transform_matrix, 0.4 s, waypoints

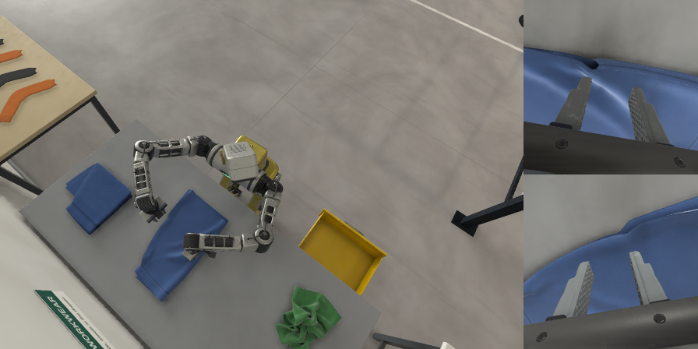R 461 -153 912, 0 0 -100, -100 8 0, 42. L 481 107 913, 0 0 -100, 100 -8 0, 42. Base. Camera 540 399 2217, -38 -19 -91, -56 83 6
right matrix: -0.076 -0.997 -0.002 0.461 -0.997 0.076 -0.001 -0.153 0.002 0.002 -1.000 0.912; gripper: 0.042
left matrix: 0.079 0.997 -0.003 0.481 0.997 -0.079 0.002 0.107 0.002 -0.003 -1.000 0.913; gripper: 0.042
base: 0.000 0.000 0.000

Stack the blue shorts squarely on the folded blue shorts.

right matrix: 0.087 -0.996 0.006 0.458 -0.992 -0.086 0.091 -0.155 -0.090 -0.014 -0.996 0.825; gripper: 0.070
left matrix: 0.078 0.997 -0.003 0.479 0.997 -0.078 0.002 0.099 0.002 -0.003 -1.000 0.825; gripper: 0.070
